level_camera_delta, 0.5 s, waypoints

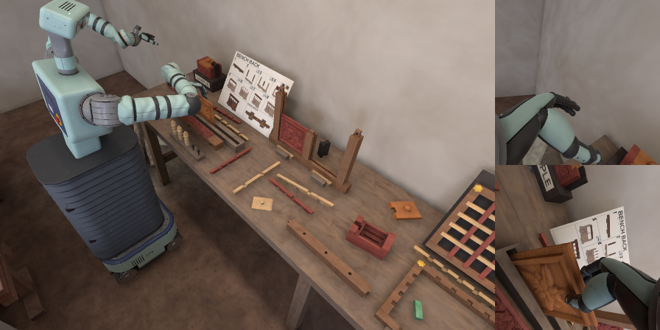R -234 858 1276, 32 88 -35, 75 -1 66, 10, tips 13 28 104, 20 51 105, 5 51 106. L -508 700 1609, 78 50 38, 44 0 -90, 70, tips 13 2 104, 20 -80 105, 6 -80 105. Base. Camera 1001, 0 72 69, 100 0 0

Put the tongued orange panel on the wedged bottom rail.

R500460500500500500490t502522491i499490497m500489495 L500500500500500500499t500500500i500500500m500499500 B500501500
